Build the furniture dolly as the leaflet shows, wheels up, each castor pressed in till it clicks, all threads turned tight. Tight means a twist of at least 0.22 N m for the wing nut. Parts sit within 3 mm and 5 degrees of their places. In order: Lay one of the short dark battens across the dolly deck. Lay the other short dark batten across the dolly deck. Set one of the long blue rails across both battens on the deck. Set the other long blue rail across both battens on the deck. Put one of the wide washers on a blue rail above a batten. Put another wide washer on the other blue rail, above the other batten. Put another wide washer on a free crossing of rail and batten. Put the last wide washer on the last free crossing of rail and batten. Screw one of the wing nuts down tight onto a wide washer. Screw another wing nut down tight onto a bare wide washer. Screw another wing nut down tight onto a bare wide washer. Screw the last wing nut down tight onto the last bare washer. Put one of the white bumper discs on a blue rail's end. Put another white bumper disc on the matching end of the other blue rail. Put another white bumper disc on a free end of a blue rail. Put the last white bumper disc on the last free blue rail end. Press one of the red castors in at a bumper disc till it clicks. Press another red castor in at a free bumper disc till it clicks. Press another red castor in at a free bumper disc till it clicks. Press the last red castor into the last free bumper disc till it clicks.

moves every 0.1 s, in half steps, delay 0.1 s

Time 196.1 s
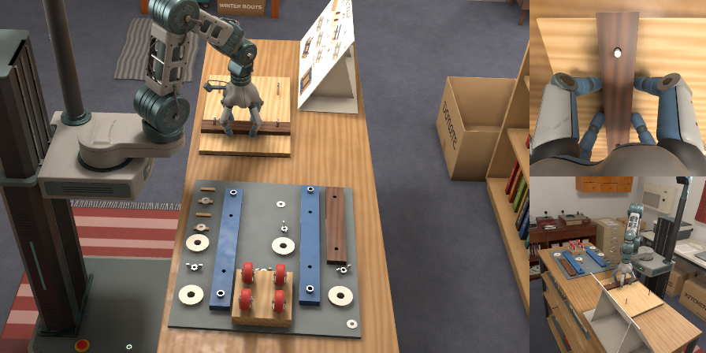C542 R492821664501600500572499569080t500450657i549500657m500550657r451500657e452708628

Rr499500500
hold
R500494500t500497500i503500500m500503500r496500500
R500480500
R503466495500502500500i503500500
R511456483500508500500
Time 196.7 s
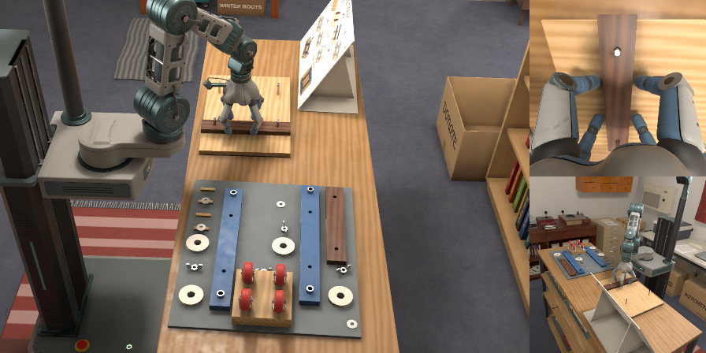C542 R493816664501600500573499569085t500448657i551500657m500552657r448500657e450707626

R527462458500520500500
R550482425500536500500
R567498403500546500500
R572502394500550500500
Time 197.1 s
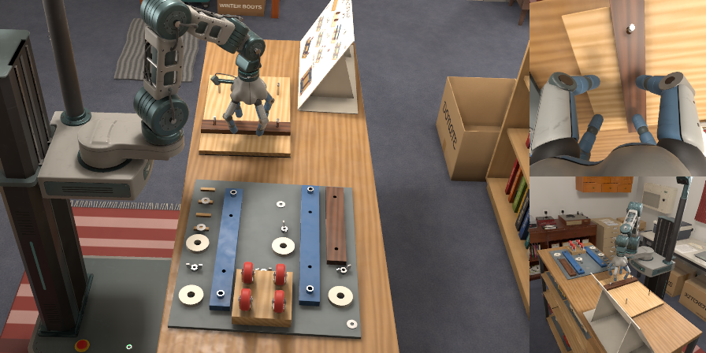C542 R502811650501600500587499550086t500448657i552500657m500552657r448500657e450707619

R571502393500552500500
R571500393500552500500
R572500394500552500500
R571502393500552500500
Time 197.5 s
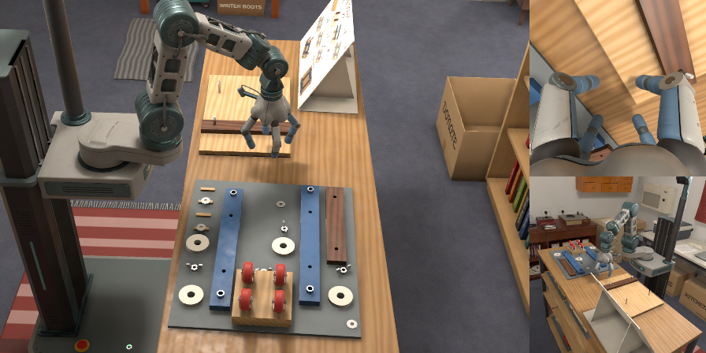C542 R517811627500600500599500514086t500448657i552500657m500552657r448500657e457709613

R571502393498552499500
R571502393498552499500
R571500396498550499500
R571500396498550499500
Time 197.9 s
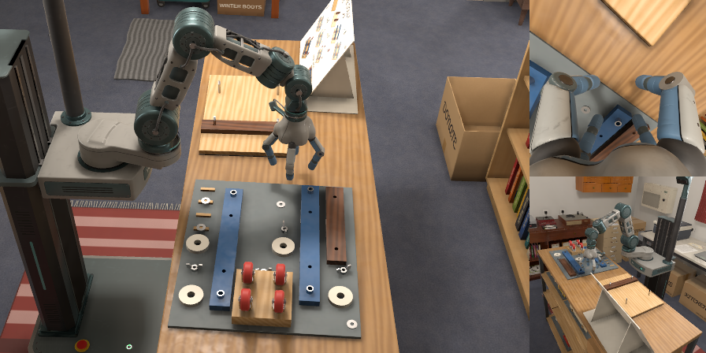C542 R533810604500600500597500475086t500448657i552500657m500552657r448500657e469713605

R571502393499552497500
R571502393501552498500
R568502397500548500500
R566502404498546499500
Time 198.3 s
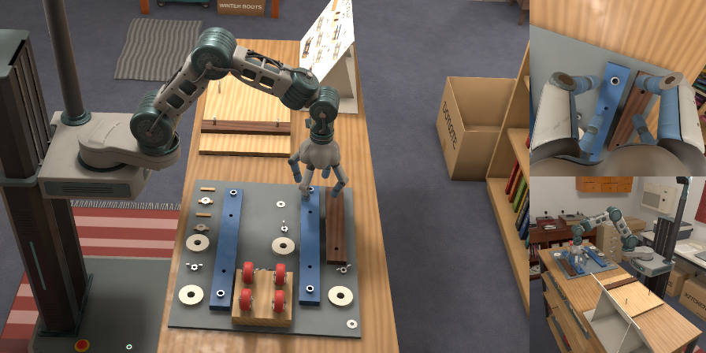C542 R548810581499600500581501441086t500448657i552500657m500552657r448500657e481722595

R554500423497538498500
R536500447499526497500
R520500472499514497500
R508502488
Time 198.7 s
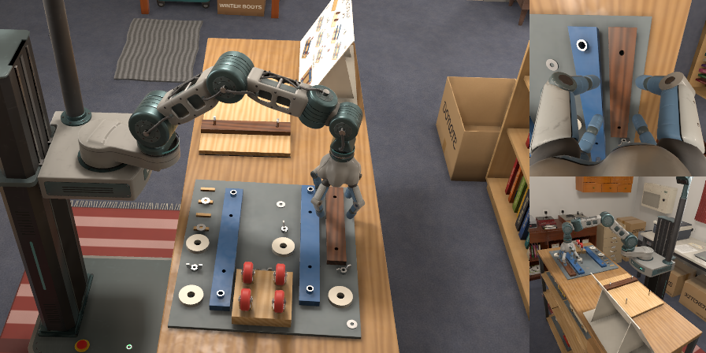C542 R556810569500600500567500425086t500448657i552500657m500552657r448500657e488731589

hold
hold
hold
hold
R505512503
